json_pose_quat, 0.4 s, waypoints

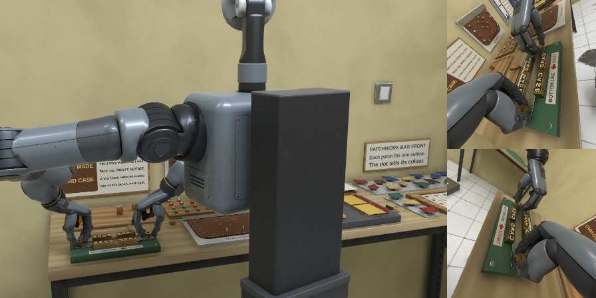R 443 83 44, 2 2 -100, 58 81 3, 17, tips 17 30 123, 25 63 125, 6 63 124, -13 42 57. L 495 275 45, 2 -2 -100, -42 91 -2, 17, tips 17 -29 123, 25 -62 125, 6 -62 125, -14 -43 56. Base. Camera -795 635 578, 82 -54 -21, -55 -83 0
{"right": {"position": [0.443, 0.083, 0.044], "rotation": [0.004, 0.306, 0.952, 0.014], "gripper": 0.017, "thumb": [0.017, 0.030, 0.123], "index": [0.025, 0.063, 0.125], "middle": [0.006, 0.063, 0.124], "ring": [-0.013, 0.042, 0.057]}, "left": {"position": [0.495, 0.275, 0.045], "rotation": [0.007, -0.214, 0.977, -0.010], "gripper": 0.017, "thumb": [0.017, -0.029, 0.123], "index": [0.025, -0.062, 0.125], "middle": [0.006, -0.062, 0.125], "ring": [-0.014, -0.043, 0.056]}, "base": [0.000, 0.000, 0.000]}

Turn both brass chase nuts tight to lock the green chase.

{"right": {"position": [0.444, 0.084, 0.044], "rotation": [0.007, 0.680, 0.733, 0.012], "gripper": 0.003, "thumb": [0.019, 0.048, 0.117], "index": [0.024, 0.051, 0.121], "middle": [0.006, 0.056, 0.121], "ring": [-0.013, 0.041, 0.058]}, "left": {"position": [0.495, 0.277, 0.044], "rotation": [0.001, 0.220, 0.975, -0.012], "gripper": 0.003, "thumb": [0.018, -0.047, 0.117], "index": [0.024, -0.050, 0.121], "middle": [0.006, -0.051, 0.120], "ring": [-0.013, -0.042, 0.056]}}
